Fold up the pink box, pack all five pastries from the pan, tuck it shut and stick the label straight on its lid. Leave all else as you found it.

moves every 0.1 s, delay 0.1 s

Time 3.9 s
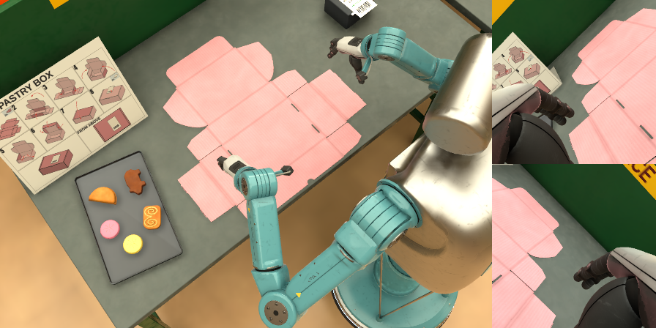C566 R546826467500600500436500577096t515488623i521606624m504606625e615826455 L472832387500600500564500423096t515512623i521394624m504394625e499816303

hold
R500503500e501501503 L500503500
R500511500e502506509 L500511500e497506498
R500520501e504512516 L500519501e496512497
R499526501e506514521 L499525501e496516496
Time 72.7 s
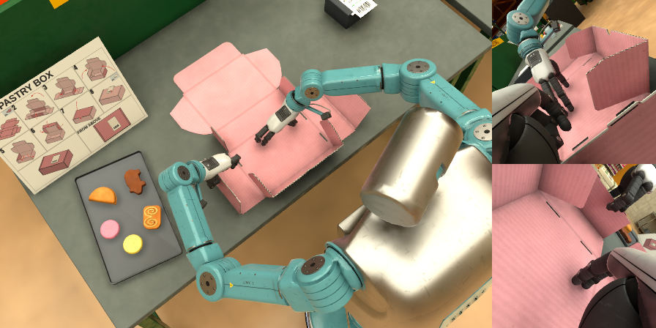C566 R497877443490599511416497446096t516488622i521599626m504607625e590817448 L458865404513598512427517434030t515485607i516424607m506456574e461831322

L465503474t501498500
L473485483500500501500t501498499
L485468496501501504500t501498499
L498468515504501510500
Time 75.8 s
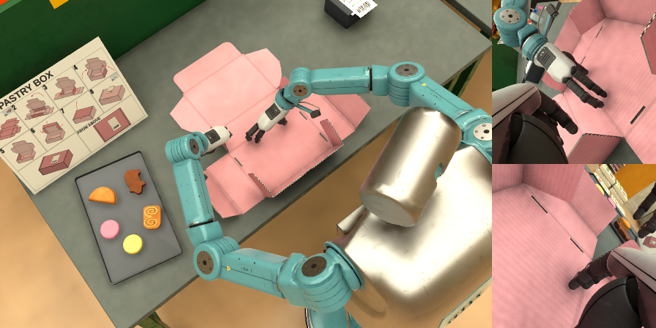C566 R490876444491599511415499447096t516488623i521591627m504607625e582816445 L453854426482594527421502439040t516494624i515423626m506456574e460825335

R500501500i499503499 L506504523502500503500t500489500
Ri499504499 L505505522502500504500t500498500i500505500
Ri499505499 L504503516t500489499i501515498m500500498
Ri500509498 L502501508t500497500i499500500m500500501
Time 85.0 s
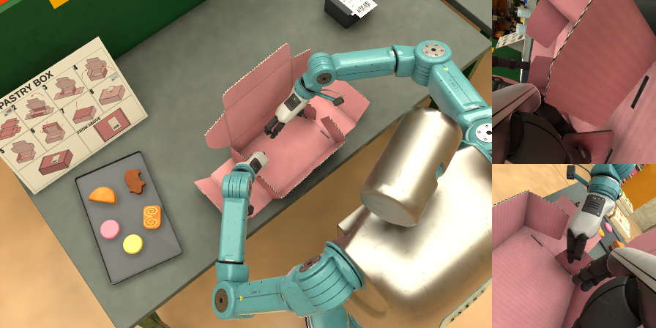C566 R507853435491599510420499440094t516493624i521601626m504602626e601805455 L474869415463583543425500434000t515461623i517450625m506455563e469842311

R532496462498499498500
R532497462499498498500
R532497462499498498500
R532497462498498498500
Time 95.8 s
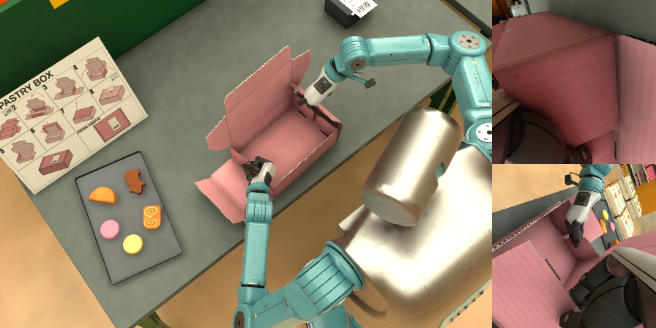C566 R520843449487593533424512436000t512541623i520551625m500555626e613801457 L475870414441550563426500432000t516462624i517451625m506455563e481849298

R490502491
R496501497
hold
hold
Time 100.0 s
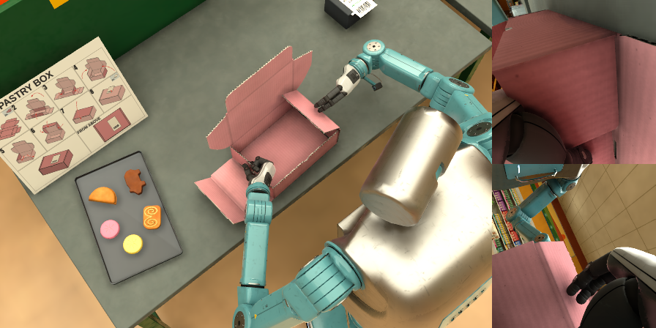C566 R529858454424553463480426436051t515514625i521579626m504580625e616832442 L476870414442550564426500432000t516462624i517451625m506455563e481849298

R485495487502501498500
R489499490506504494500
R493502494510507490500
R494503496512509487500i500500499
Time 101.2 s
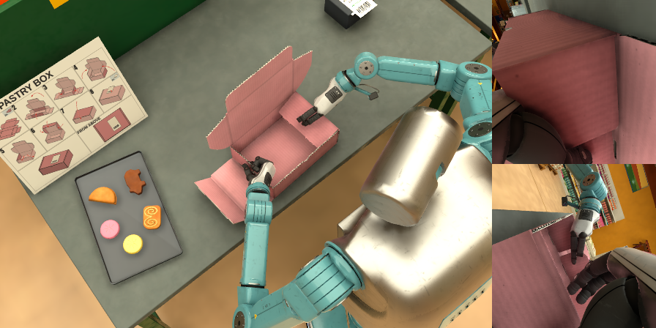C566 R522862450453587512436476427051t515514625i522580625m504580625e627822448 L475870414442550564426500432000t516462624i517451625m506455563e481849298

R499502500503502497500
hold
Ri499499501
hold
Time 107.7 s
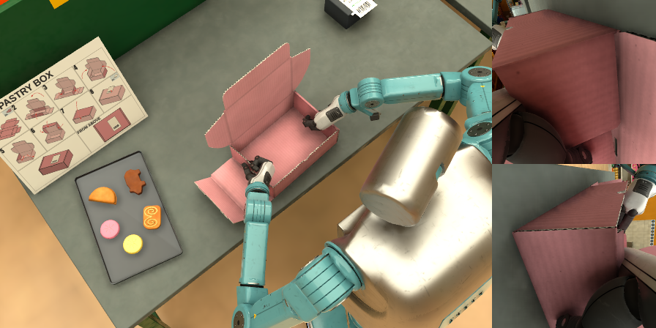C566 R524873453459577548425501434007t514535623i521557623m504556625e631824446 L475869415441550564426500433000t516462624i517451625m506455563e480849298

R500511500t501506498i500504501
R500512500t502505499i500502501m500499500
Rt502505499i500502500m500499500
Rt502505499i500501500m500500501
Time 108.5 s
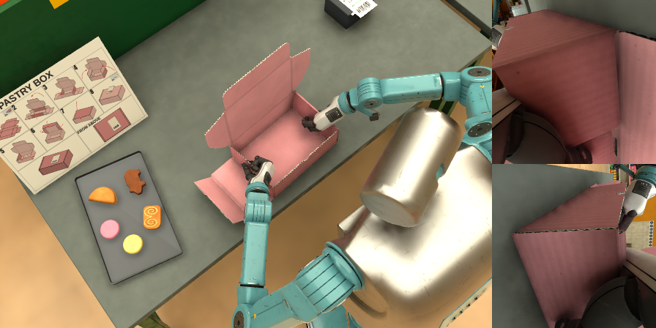C566 R524874453458578547426500433013t514532624i521562625m504558625e631824446 L475869415441550564426500432000t516462624i517451625m506455563e480849298

R501509501t502512497i500496499m500497499 L499501501
R501505501t503522492i500489496m500493497 L498500501
R501502501t505531486i499483493m500490495 L498500502
R500500501t505530486i499487494
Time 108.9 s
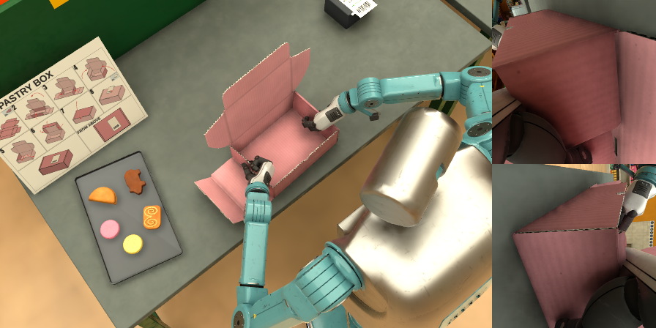C566 R524874453459578547425501433009t514533624i521558624m504557625e631824446 L475869415441550564426500433000t516462624i517451625m506455563e480849298

R500499500t504530487i499490496m501492497 L499500501
hold
Rt504529487
Rm500492496
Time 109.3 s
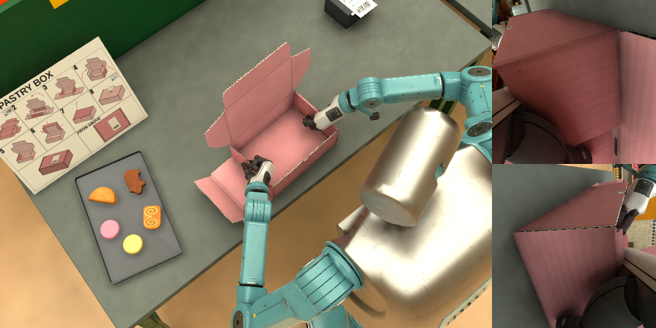C566 R524873453459578548425502434004t515536623i520555623m505555624e631824446 L475869415441550564426500433000t516462624i517451625m506455563e480848298

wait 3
Rt502523490i500494497m500494497
Rt502520492i500496499m500495498
R499500498
hold
hold
R500500499t502524490i500494497m501494497
Rt503527488i500492496m501493496
R500501499t502523490i500494497m500494497
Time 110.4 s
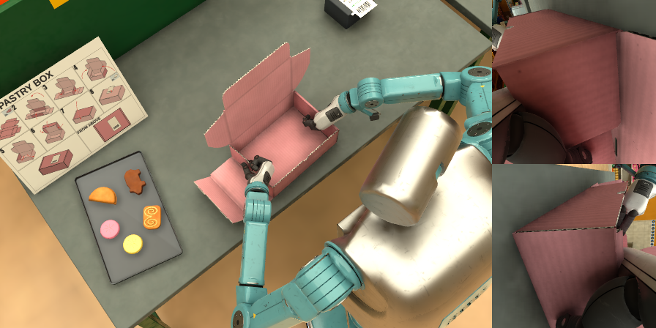C566 R524873453459577548425501434004t514536624i520555623m505555624e631824446 L475869415441549564426500433000t516462624i517451625m506455563e480848298

R500503499t501518493i500498499m500496498
R500504499t501515495i501500500m500497499
R500506499t500513496i500501501m500498499
R501509499t500511497i500502501m500498499
R501511499t500510497i500502501m500499499
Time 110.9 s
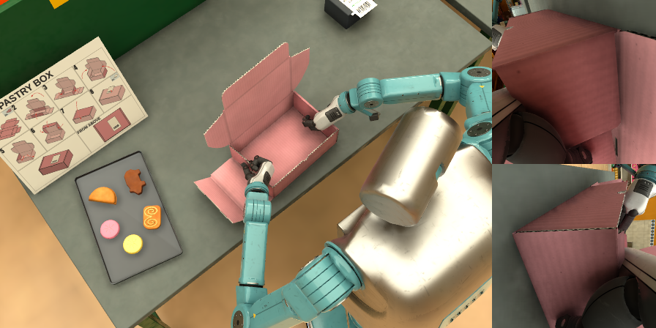C566 R524873453459577548425501434006t514535624i521556624m504555624e631824446 L475869415441550564426500433000t516462624i517451625m506455563e480848298

R501513499t500510497i500501500
R501515500t502509497
R502516500m500499500
Ri500501500
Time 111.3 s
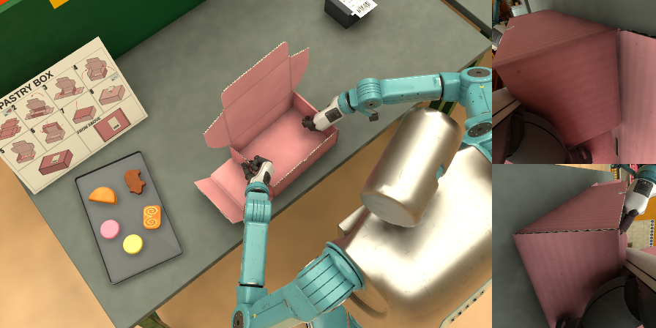C566 R524874453459578547425500434008t513533624i521557624m504555624e631824446 L475869415441549564426500433000t516462624i517451625m506455563e480848298

Rt503509498
hold
hold
R502504501501499502500t502506499m500499500
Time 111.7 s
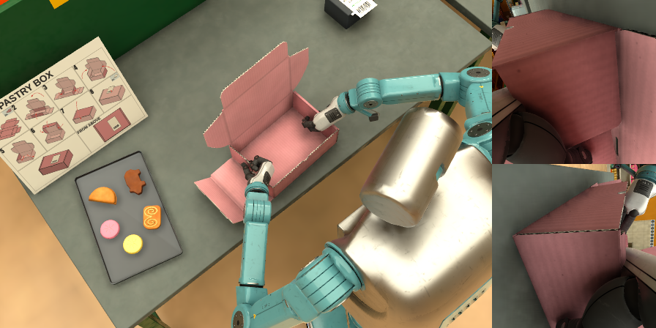C566 R524874453459578547425500434009t513532624i521558624m504555624e630824446 L475869415441549564426500433000t516462624i517451625m506455563e480848298

R502495501501499501500t501502500m500500499
R501492501500499501500t500499500m500501500
R501492501499499500500t499498499i500502500
R501494500498500499500t499498499i500502500m500501500
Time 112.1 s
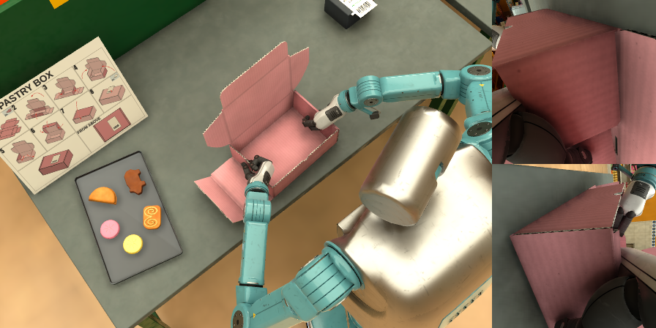C566 R524872453460579546426501433012t514531625i521559624m504558625e631823447 L475869415441550564426500433000t516462624i517451625m506455563e480849298

R501493501497500498500t499498499i500503500m500502499
R500483502494500495500t500495500i500507500m500508499
R500473502490500490500t501489500i500515501m500515499
R499468501488500488500t502486500i500522500m500521499
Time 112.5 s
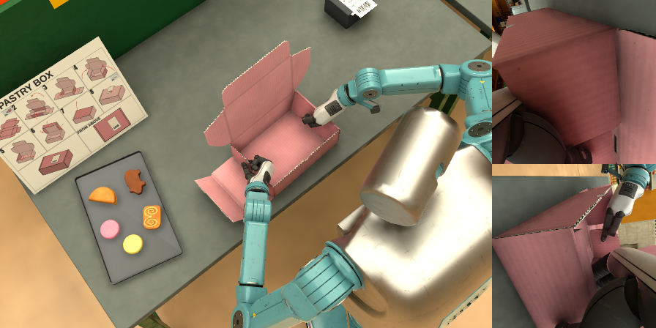C566 R525867453464585540426500433023t513527624i521566624m504563625e630820448 L475869415441550564426500433000t516462624i517451625m506455563e480848298

R499467501487500488500t502484500i500526499m500519500e481479513
R500467501487500488500i500522498m500512501
R500469501488500488500i500510499m500504501
R499480500492500492500i500495501
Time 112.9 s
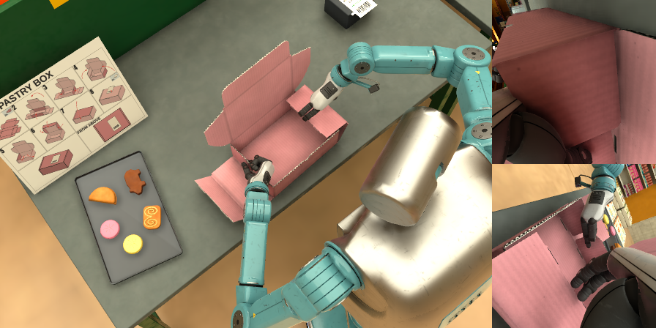C566 R525852452482596521426500433065t515510624i521595624m504585625e620810455 L475869415441550564426500433000t515462624i517451625m506455563e480849298

Ri500489502
R500500500
hold
hold
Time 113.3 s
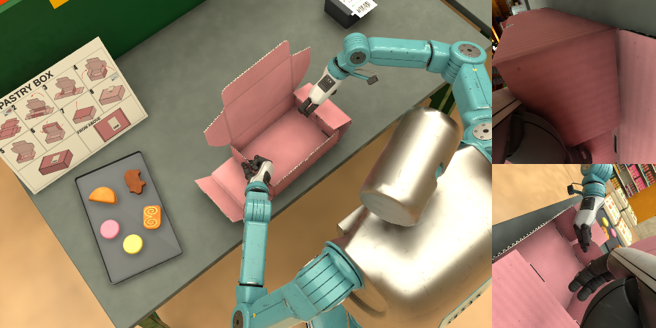C566 R525850452485597518426501433061t515509624i521585625m504584625e619809455 L475869415441550564426500433000t515462624i517451625m506455563e480849298

hold
hold
R500501501
hold
R500500501
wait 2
R505482501502500505500t500505500i500495500m500495500
R511466503503499510500
R517464510501498512500t500501500i500499500m500499500
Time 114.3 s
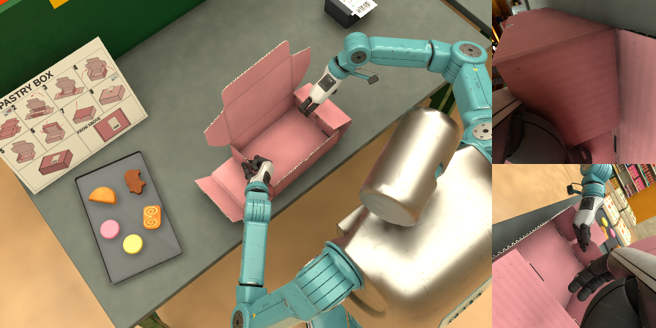C566 R526848453482597519426499433059t515510624i521584626m504583625e621809455 L475869415442550564426500433000t515462624i517451625m506455563e480849298

R521475518498497513500t500507500i500496500m500498500
R524489527494496513500t500502500i500499500m500499500
R527501532492494512500t500505500i500496500m500498500
R527507533491494512500t500499500i500501500
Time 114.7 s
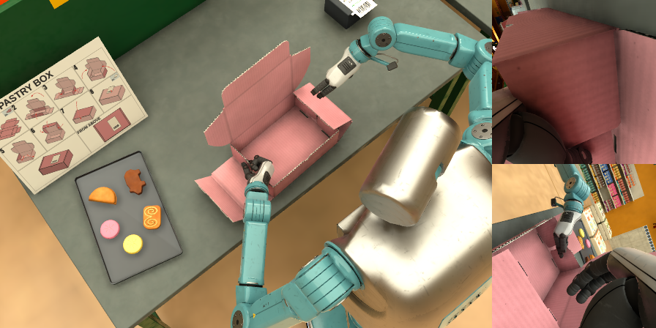C566 R534836459464592516430485430049t515516624i521579626m504580625e634807453 L475869415442550564426500433000t515462624i517451625m506455563e480849298

R526511531490494513500i500501500
R524514528490494513500t500498500i500501500
R523517526490493512500m500501500
R521520525490493511500e486511500
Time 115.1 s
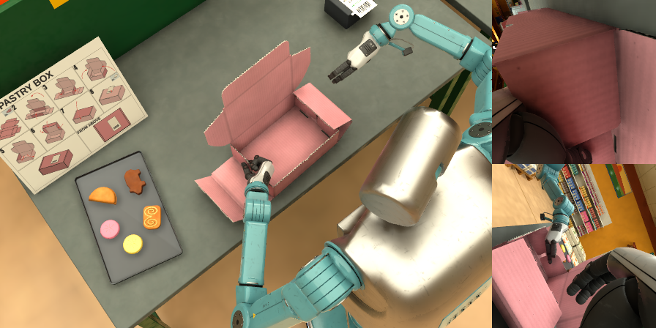C566 R545840472446584500441462428049t515515624i521579626m504579625e639812450 L475869415442550564426500433000t515462624i517451625m506455563e480849298

R519520522491494509500e481509502
R512512513495496506500
hold
R500501500
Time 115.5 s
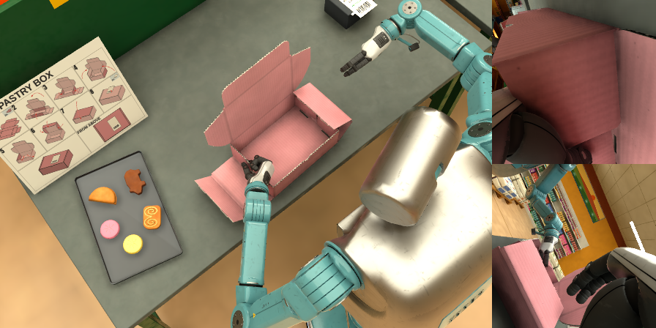C566 R553846480435575485454446430050t515515624i521579626m504580625e633816450 L475869415442550564426500433000t515462624i517451625m506455563e480849298

hold
hold
R495517497497497505500
R490533494494495510500
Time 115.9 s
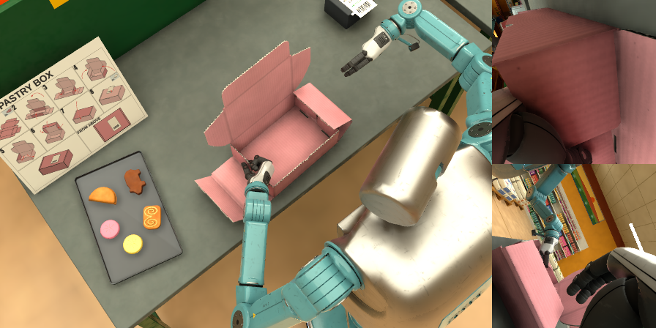C566 R553847480435574485455446429050t515515624i521579626m504580625e632816450 L475869415441550564426500433000t515462624i517451625m506455563e480849298

R484533488493495510500
R480520483495496508500
R478512481496497505500
R477510480497497504500
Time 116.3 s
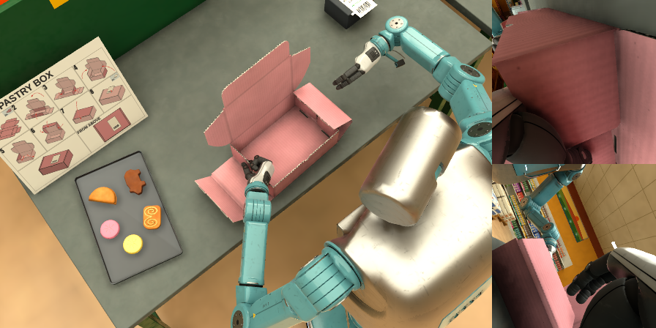C566 R545858474427563474468434432050t515515624i521579626m504580625e621824448 L475869415441550564426500433000t515462624i517451625m506455563e480849298

R478508481496497504500
R480506481495497505500
R486503480496497505500
R493502478497498504500e507508494
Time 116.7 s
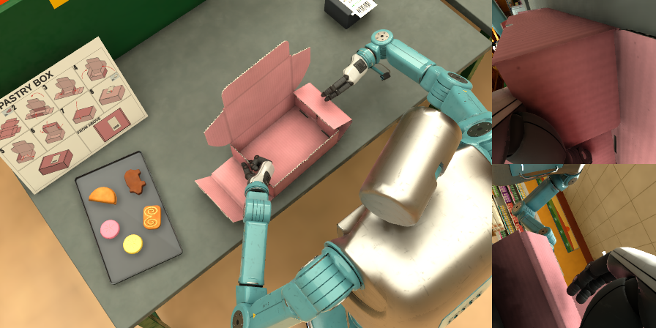C566 R536861465424556467476428435050t515515624i521579626m504580625e614828446 L475869415442550564426500433000t515462624i517451625m506455563e480849298

R494498479498499502500
R492494481
R488492484499499501500
R486492486
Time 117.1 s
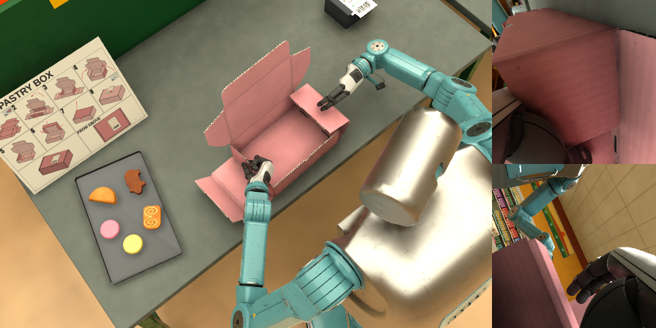C566 R533859457423553465479426436051t515514624i521579626m504580625e617831443 L475869415442550564426500433000t515462624i517451625m506455563e480849298

R484493486500500500500
R485495486502502498500
R489498489506504494500
R493501494510507489500
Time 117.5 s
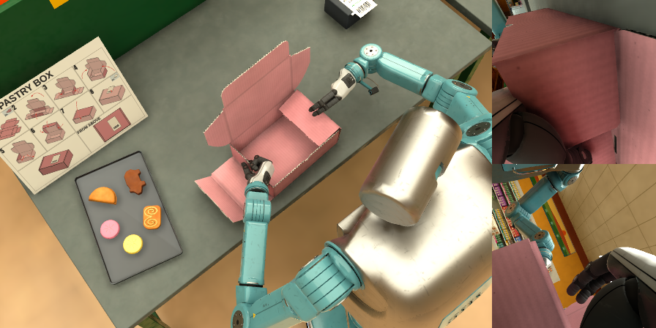C566 R526857451424555467476428435051t515513624i521579626m504580625e618833442 L475869415442550564426500433000t515462624i517451625m506455563e480849298

R495502496512508487500t500502501e521488507
R495503496512508487500e518485508
R495503496512508487500
R495504497512509487500
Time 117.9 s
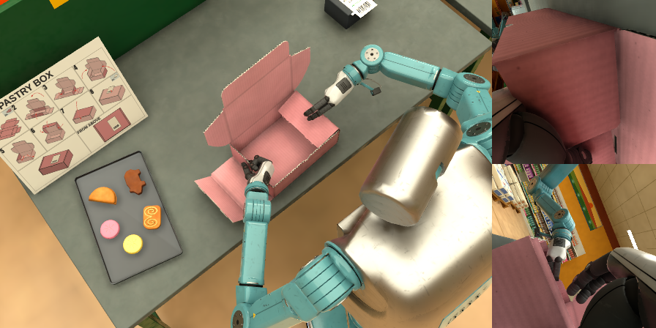C566 R524858450433573486456446428051t515514625i521579626m504580625e626828444 L475869415442550564426500433000t515462624i517451625m506455563e480849298

R495506497512509487500
R495508498512508487500
R496509498512508487500t501501499
R496509499511508488500
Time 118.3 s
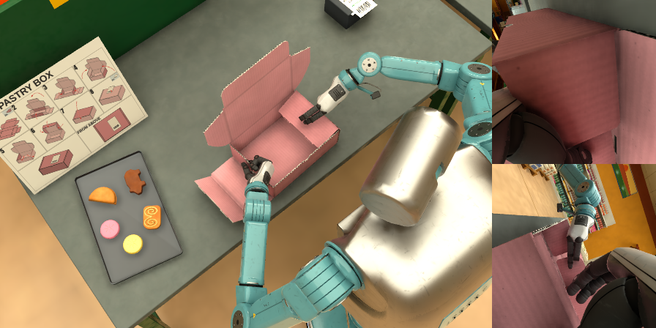C566 R523862450449586507439470427050t515514625i521579626m504580625e629822448 L475869415441550564426500433000t515462624i517451625m506455563e480848298

R498506499507505492500t501501499
R499502500
hold
hold
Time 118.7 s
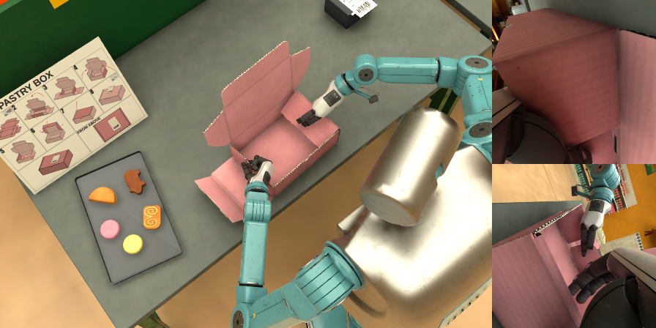C566 R522864450458589518432482429050t515514624i521579626m504580625e627818450 L475869415441550564426500433000t515462624i517451625m506455563e480848298

R500503499502501500500m500499500
R501505498505502499500m500495500
R501506499506502498500t500500501
R500505500506502499500m500495500
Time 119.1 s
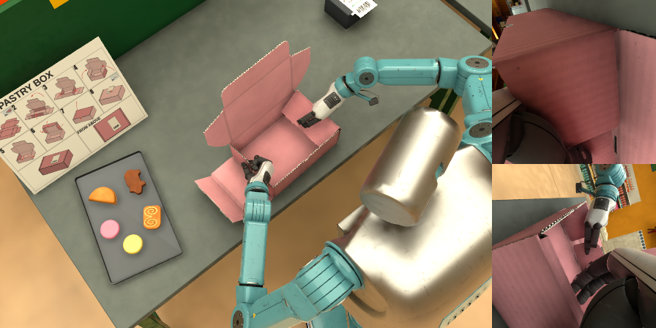C566 R523865450459589522431486430049t515514624i521579626m504577625e627818450 L475869415442550564426500433000t515462624i517451625m506455563e480848298

R500505501505503499500m500495500
R501505501505503499500t500501500m500495500e500497502
R501505501505502499500m500495500
R501504501505501499500t500507499i500496500m500499500 Lt504471486i506530482
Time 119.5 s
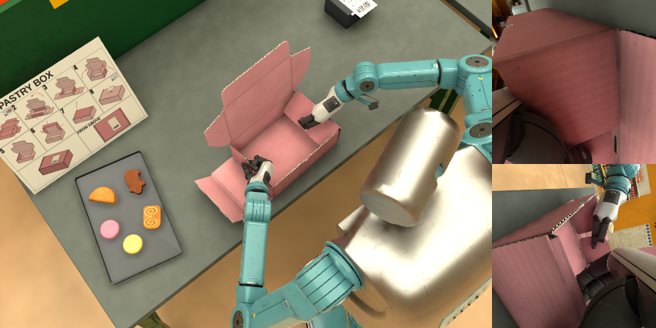C566 R523867451462587530428492431047t515514625i521579626m504572625e628817450 L475869415442550564426500433000t515462624i517451625m506455563e480849298

R501504502505502500500t500507499i500495499m500499499
R502504502504502500500
R502504502504502500500t500505499i500495499m500497499
R502504502504502500500m500497500 L500500500500500500500
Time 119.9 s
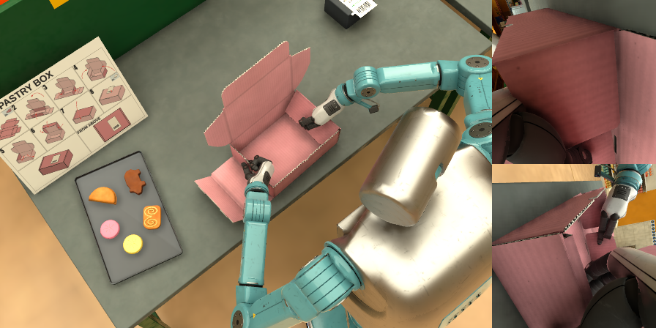C566 R524868451463585537426497433038t515521624i521576625m504571625e628818450 L475869415442550564426500433000t515462624i517451625m506455563e480849298

R502504501504501501500t500503500i500496500m500497500 L499500501496501497500
R502503501503500501500t500503500i500496500m500497500 L499499501493502494500
R502502502503500502500 L499499500494501495500
R502502502503501502500t500503500i500496500m500497500 L500500500
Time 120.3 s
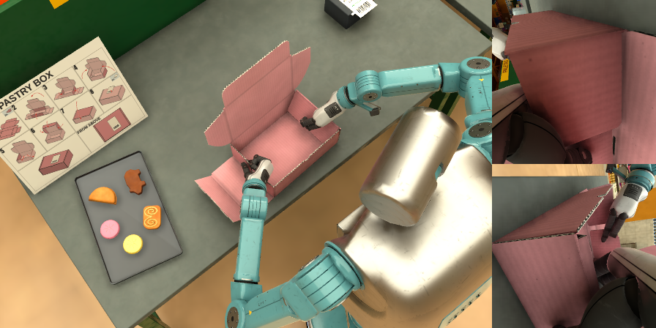C566 R524869452462583542425499434031t515524624i521573625m504568625e629819450 L475869415445557561425499434000t515462624i517451625m506455563e477847300

R502502501503501502500t500504500i500496500m500497500
R502502501t500505499i500495499m500496499
R502502501502500501500t500506499i500494499m500495499
R502502501502500502500t501507499i500494499m500495499
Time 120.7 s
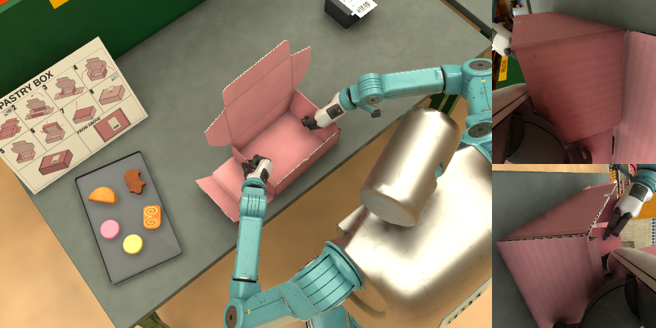C566 R525870453461580545425500434024t515528623i521569625m504566625e631819449 L475869415446558561425499434000t515462624i517451625m506455563e476846301

R502501501502500502500t501507499i500494499m500495499
R502501501502500502500t501507498i500495499m500495499
R501501501t501508498i500494499m500494499
R500502500501500501500t501508498i500494499m500494499
